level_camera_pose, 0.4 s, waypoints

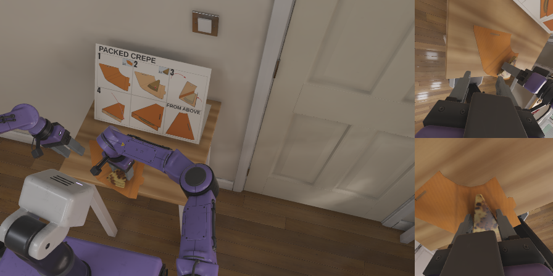R -256 1243 617, 0 100 -1, 86 0 -51, 54. L -417 1178 657, 49 87 -8, 85 -50 -14, 59. Base. Camera 1272, 3 85 52, 100 -3 0
R436811404500600499586500449054 L396794414549587492585450486059 B500500500

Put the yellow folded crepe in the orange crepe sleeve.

R436814404500600499586500448065
